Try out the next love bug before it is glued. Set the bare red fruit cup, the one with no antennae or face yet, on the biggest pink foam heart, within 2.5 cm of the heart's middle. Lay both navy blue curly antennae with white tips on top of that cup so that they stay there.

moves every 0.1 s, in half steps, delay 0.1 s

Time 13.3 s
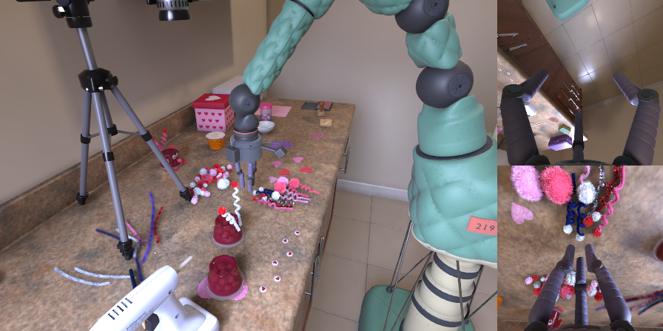C529 R495616423500600501531501405020e551489436 L601549312500600500593500463102e677469353

R520520498
hold
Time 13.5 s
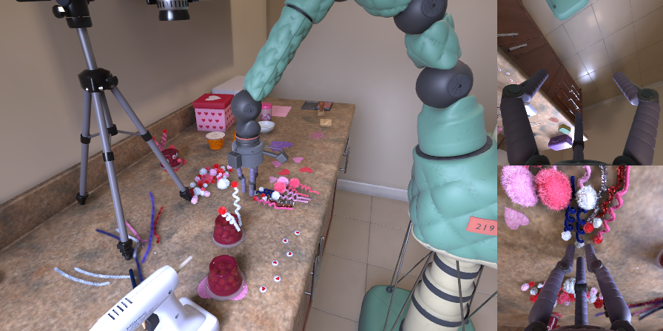C529 R496618423500600500532500405020e550489435 L601549312500600500593500463102e677469353

R511502499
hold
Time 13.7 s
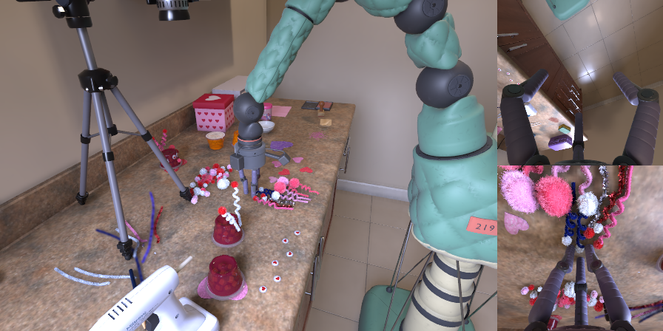C529 R497619423500600500532500405020e551489435 L602549312500600500593500463102e677469353

R504498501500500500496
R502496501
